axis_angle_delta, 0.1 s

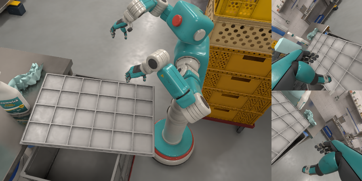R 369 29 1134, -2 3 -100, 100 1 -2, 48, tips 10 2 83, 14 59 83, 3 60 83, -8 60 80, -19 61 71. L 237 248 1131, -3 -10 -99, -100 2 2, 48, tips 10 -2 83, 14 -59 83, 3 -60 83, -8 -60 80, -19 -61 71. Camera 124 764 1772, 13 -58 -81, -97 -22 0

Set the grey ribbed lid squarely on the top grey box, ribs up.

right position: 2.3 0.2 -1.3; rotation: 0.82 0.56 0.13 3.5; gripper: 4.3; thumb: 0.0 0.5 0.0; index: 0.0 -0.2 0.0; middle: 0.0 -0.1 0.0; ring: 0.0 -0.2 0.0; little: 0.0 -0.3 0.1
left position: 1.5 -0.1 -0.9; rotation: -0.95 0.30 -0.02 10.1; gripper: 4.3; thumb: 0.0 -0.5 0.0; index: 0.0 0.2 0.0; middle: 0.0 0.1 0.0; ring: 0.0 0.3 0.0; little: 0.0 0.3 0.1
